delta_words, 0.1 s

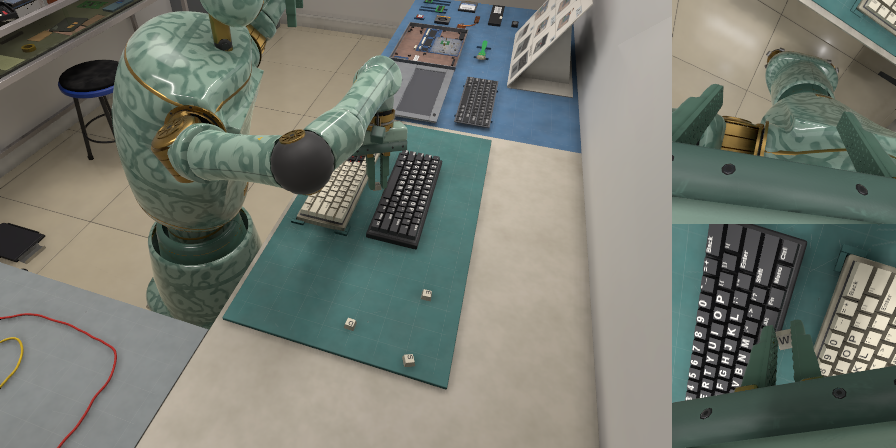R 88 614 743, 5 96 -26, -99 1 -17, 15. L -96 404 1122, 0 100 0, -7 0 -100, 110. Base. Camera 697, 0 70 71, 100 0 0

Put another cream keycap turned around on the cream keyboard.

R left 8 down 1 away 60 tipaway 1 ccw 23 close 4 L right 0 tipaway 0 B500500500
